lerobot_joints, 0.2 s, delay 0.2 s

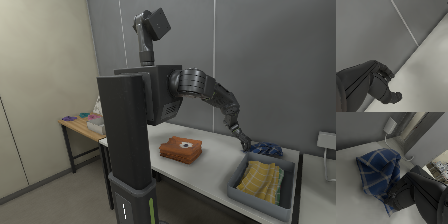R joints 68 13 -126 34 75 -74 139, 579 -309 14, 4 -7 -100, -16 -99 6, 0, tips 13 28 105, 18 41 105, 5 40 106, -10 38 102, -23 40 91. L joints 83 70 -102 108 54 -38 43, 542 298 212, 8 -2 -100, -97 23 -8, 38, tips 13 -14 105, 17 -65 105, 3 -65 105, -11 -65 102, -23 -66 92. Torso joints 811. Base. Camera -469 -522 547, 75 61 -25, 62 -78 -6
{"right_j1.pos": 68.4, "right_j2.pos": 12.7, "right_j3.pos": -126.1, "right_j4.pos": 34.5, "right_j5.pos": 75.5, "right_j6.pos": -74.0, "right_j7.pos": 138.9, "right_grip.pos": 0, "right_thumb_x.pos": 13.3, "right_thumb_y.pos": 28.0, "right_thumb_z.pos": 104.8, "right_index_x.pos": 18.0, "right_index_y.pos": 40.7, "right_index_z.pos": 105.0, "right_middle_x.pos": 5.2, "right_middle_y.pos": 39.7, "right_middle_z.pos": 105.8, "right_ring_x.pos": -10.2, "right_ring_y.pos": 37.9, "right_ring_z.pos": 101.7, "right_little_x.pos": -23.3, "right_little_y.pos": 40.2, "right_little_z.pos": 91.2, "left_j1.pos": 83.0, "left_j2.pos": 69.7, "left_j3.pos": -101.6, "left_j4.pos": 107.7, "left_j5.pos": 53.7, "left_j6.pos": -38.1, "left_j7.pos": 42.7, "left_grip.pos": 47, "left_thumb_x.pos": 12.8, "left_thumb_y.pos": -14.0, "left_thumb_z.pos": 104.7, "left_index_x.pos": 17.4, "left_index_y.pos": -64.5, "left_index_z.pos": 105.2, "left_middle_x.pos": 3.0, "left_middle_y.pos": -65.0, "left_middle_z.pos": 105.4, "left_ring_x.pos": -10.8, "left_ring_y.pos": -65.0, "left_ring_z.pos": 102.5, "left_little_x.pos": -22.8, "left_little_y.pos": -66.2, "left_little_z.pos": 92.0, "t1.pos": 810.7, "forward.pos": 0.0, "left.pos": 0.0, "turn_left.pos": 0.0}

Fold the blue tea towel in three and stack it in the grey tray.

{"right_j1.pos": 68.0, "right_j2.pos": 12.9, "right_j3.pos": -126.1, "right_j4.pos": 34.1, "right_j5.pos": 75.3, "right_j6.pos": -73.7, "right_j7.pos": 138.6, "right_grip.pos": 0, "right_thumb_x.pos": 16.3, "right_thumb_y.pos": 59.4, "right_thumb_z.pos": 89.9, "right_index_x.pos": 15.4, "right_index_y.pos": 25.0, "right_index_z.pos": 96.8, "right_middle_x.pos": 3.9, "right_middle_y.pos": 30.3, "right_middle_z.pos": 100.6, "right_ring_x.pos": -10.2, "right_ring_y.pos": 37.9, "right_ring_z.pos": 101.7, "right_little_x.pos": -23.3, "right_little_y.pos": 40.6, "right_little_z.pos": 91.7, "left_j1.pos": 83.0, "left_j2.pos": 69.6, "left_j3.pos": -101.6, "left_j4.pos": 107.6, "left_j5.pos": 53.7, "left_j6.pos": -38.2, "left_j7.pos": 42.7, "left_grip.pos": 48, "left_thumb_x.pos": 12.9, "left_thumb_y.pos": -14.3, "left_thumb_z.pos": 104.6, "left_index_x.pos": 17.3, "left_index_y.pos": -64.6, "left_index_z.pos": 105.1, "left_middle_x.pos": 3.0, "left_middle_y.pos": -65.1, "left_middle_z.pos": 104.6, "left_ring_x.pos": -10.8, "left_ring_y.pos": -65.0, "left_ring_z.pos": 102.5, "left_little_x.pos": -22.8, "left_little_y.pos": -66.4, "left_little_z.pos": 92.0, "t1.pos": 810.5, "forward.pos": 0.0, "left.pos": 0.0, "turn_left.pos": 0.0}
